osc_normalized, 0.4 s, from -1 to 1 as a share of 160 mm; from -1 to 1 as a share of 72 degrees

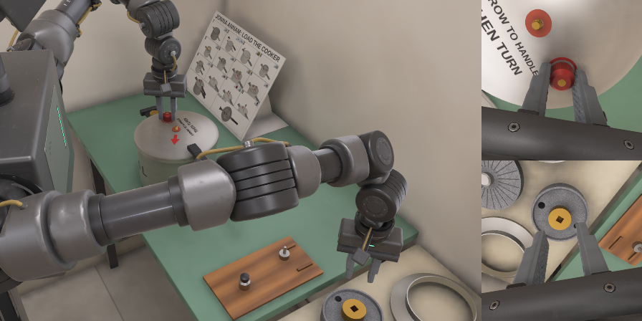R 680 -220 198, 0 0 -100, -91 41 0, 32. L 363 420 183, 0 0 -100, -96 28 0, 25. Base. Camera 291 -803 988, 18 76 -62, 98 -20 3

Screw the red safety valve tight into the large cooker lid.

[0.000, 0.000, 0.000, 0.000, 0.000, 0.000, 0.43, -0.001, -0.003, 0.000, 0.000, 0.000, -0.004, 0.28, 0.000, 0.000, 0.000]
